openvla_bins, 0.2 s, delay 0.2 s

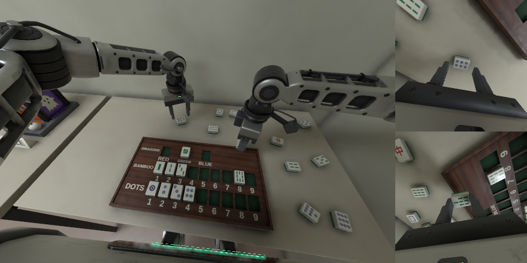R 150 35 437, 0 64 77, -41 70 -58, 39. L -74 -74 567, 0 64 77, -94 25 -21, 56. Base. Head 5 50. Camera 439, 0 -64 -77

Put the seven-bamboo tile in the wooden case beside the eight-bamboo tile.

113 150 115 128 114 111 69 128 128 128 128 128 128 129 128 128 128 128 128
